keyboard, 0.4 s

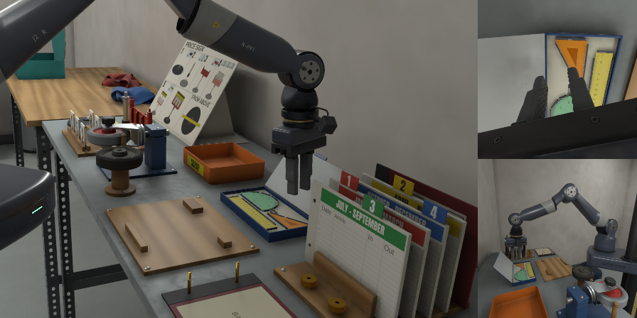R 136 350 924, 7 100 -4, -70 3 -72, 28. Base. Camera 426, 2 31 95, 100 -5 0

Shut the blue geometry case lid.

> d14 r51 w47 i6 e13 l3
